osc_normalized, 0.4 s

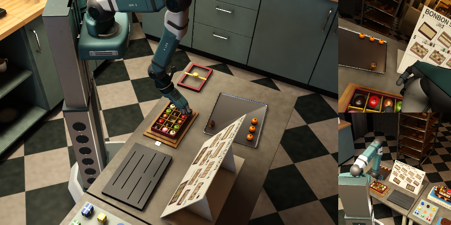R 375 -148 102, 12 24 -96, 63 -77 -11, 33, tips 15 14 109, 15 80 111, 6 43 75. Base. Camera 228 -1265 1231, 6 70 -71, 100 -6 2

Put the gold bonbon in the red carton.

[0.108, -0.001, -0.002, 0.251, -0.018, -0.369, 0.31, 0.000, -0.006, 0.000, 0.000, 0.000, 0.000, 0.000, 0.000, 0.000, 0.000, 0.000, 0.000]
